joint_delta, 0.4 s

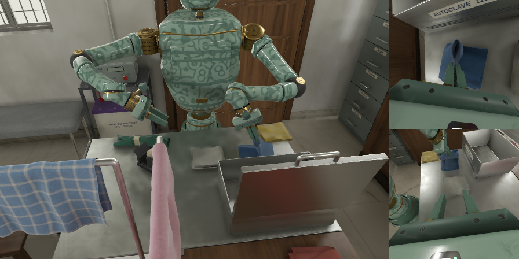R joints 93 63 -92 108 146 -55 -57, 482 -157 197, 7 82 -57, 99 1 14, 40. L joints 65 34 -72 116 96 -151 115, 488 207 83, 38 39 -84, -13 -88 -46, 3. Torso joints 292. Base. Camera 1332 -43 769, -81 0 -59, 2 100 -3

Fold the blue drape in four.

R500500500500500500500500 L624399253415563456659501 B500500500
